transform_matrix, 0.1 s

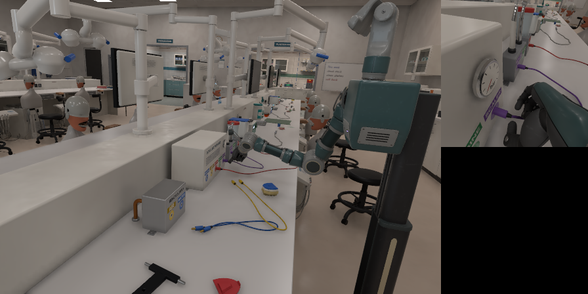R 604 -362 906, 52 1 -86, 1 -100 -1, 11, tips 17 28 107, 17 66 108, 6 42 72, -10 40 64, -21 39 58. Base. Camera 276 1011 1385, 26 -93 -27, -96 -29 6
matrix: 0.857 0.010 0.516 0.604 0.005 -1.000 0.012 -0.362 0.516 -0.007 -0.856 0.906; gripper: 0.011; thumb: 0.017 0.028 0.107; index: 0.017 0.066 0.108; middle: 0.006 0.042 0.072; ring: -0.010 0.040 0.064; little: -0.021 0.039 0.058
base: 0.000 0.000 0.000

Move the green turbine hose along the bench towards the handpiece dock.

matrix: 0.858 0.041 0.512 0.594 0.032 -0.999 0.025 -0.353 0.512 -0.005 -0.859 0.925; gripper: 0.013; thumb: 0.017 0.027 0.107; index: 0.017 0.067 0.108; middle: 0.006 0.043 0.074; ring: -0.010 0.041 0.065; little: -0.021 0.040 0.058
